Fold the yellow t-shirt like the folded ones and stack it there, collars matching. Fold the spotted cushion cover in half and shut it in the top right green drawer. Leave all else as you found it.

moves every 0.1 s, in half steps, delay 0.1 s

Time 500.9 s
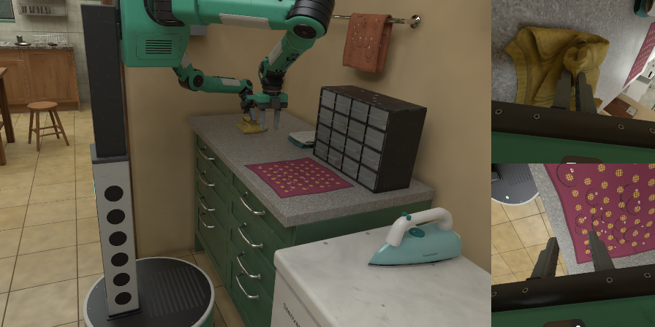C522 R525596576500600500594500534040e538497495 L516632724526568431523427436007e438575697

hold
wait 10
L498496499502500501500
L500492497504500501512
L499490494504500501500
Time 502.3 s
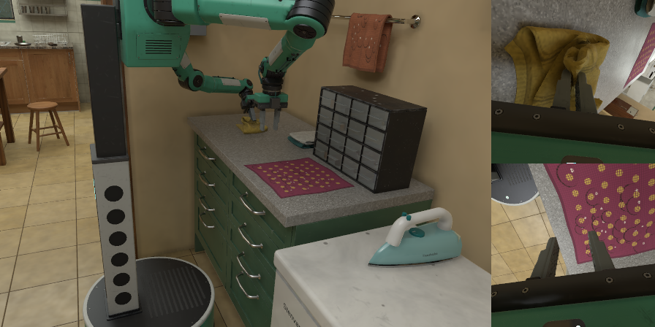C522 R525596576500600500594500534040e538497495 L516632724525569432524428435007e437576697

L500490493504500501514
L502492494504500501500
L501492496503500502510
L499492494503500502500
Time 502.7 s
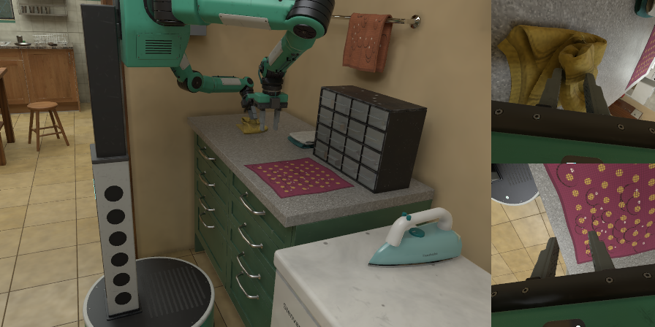C522 R525596576500600500594500534040e538497495 L516631723525571435525430433039e437577695

L499492494504500501510
L499492494504500501500
L501492496504500501500
L500494497
